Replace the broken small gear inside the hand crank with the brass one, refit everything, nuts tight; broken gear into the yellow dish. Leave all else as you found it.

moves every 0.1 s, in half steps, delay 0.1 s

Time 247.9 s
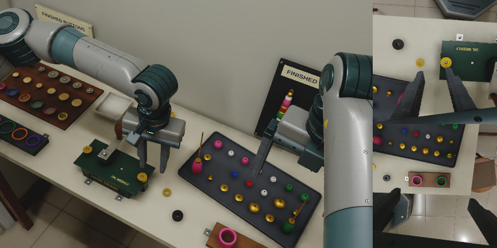C549 R555637325500600500584500445128e538605249 L491682364499600499403499525040e413618402

L536538485501494497500
L515542494
L502554499
L497564499
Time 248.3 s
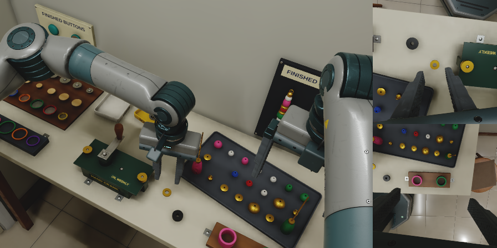C549 R555637325500600500584500445128e538605249 L498689361499600499402500521040e420622396

L497558499
L497542499
L497520499
hold
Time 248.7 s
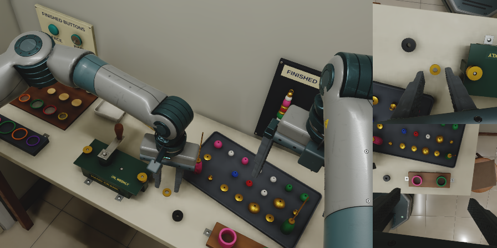C549 R555637325500600500584500445128e538605249 L499699361500600499402500521040e421628397

L497500499
hold
hold
L497510499
L497522499502500499500e505508497
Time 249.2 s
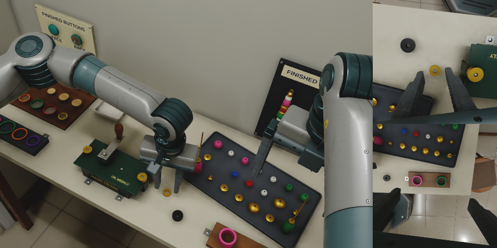C549 R555637325500600500584500445128e538605249 L499700361500600500402500521040e421629398

L497534499
L497536499
L497526499
L497516499
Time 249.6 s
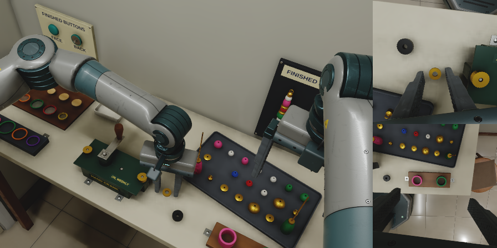C549 R555637325500600500584500445128e538605249 L499706361500600500402500521040e422631398

hold
hold
hold
L497496499500500500460
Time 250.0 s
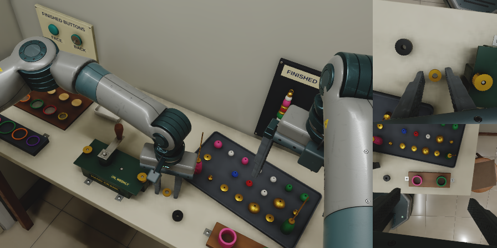C549 R555637325500600500584500445128e538605249 L499707361500600500402500521040e422632398

hold
hold
L497498499
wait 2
L497480499
L497458499
